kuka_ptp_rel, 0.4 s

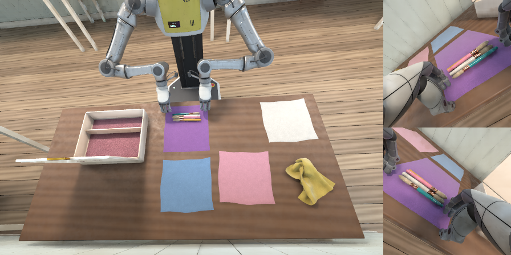R joints 37 42 -68 130 13 -94 83, 513 -113 28, 0 -1 -100, 100 0 0, 38, tips 14 22 134, 25 76 135, 6 76 135, -11 77 131. L joints 40 41 -70 129 13 -94 86, 514 99 27, 0 0 -100, -100 0 0, 39, tips 14 -22 134, 24 -78 136, 6 -77 135, -11 -77 131. Torso joints 709. Base. Camera 1143 103 999, -44 -7 -89, 1 100 -9

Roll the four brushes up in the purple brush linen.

R: PTP_REL {A1 -0.49, A2 -0.09, A3 -0.33, A4 -0.65, A5 -0.69, A6 0.74, A7 -0.03}
R: GRIP(32.0)
R: SET_thumb({thumb_x 0.5, thumb_y 3.9, thumb_z 0.1})
R: SET_index({index_x 0.0, index_y -2.3, index_z 0.0})
R: SET_middle({middle_x 0.0, middle_y -1.2, middle_z 0.0})
L: PTP_REL {A1 -0.48, A2 -0.02, A3 -0.31, A4 -0.53, A5 -0.65, A6 0.67, A7 -0.02}
L: GRIP(30.0)
L: SET_thumb({thumb_x -0.2, thumb_y -3.7, thumb_z 0.0})
L: SET_index({index_x 0.0, index_y 1.6, index_z -0.5})
L: SET_middle({middle_x 0.0, middle_y 1.0, middle_z -0.5})
L: SET_ring({ring_x 0.0, ring_y 0.9, ring_z 0.0})
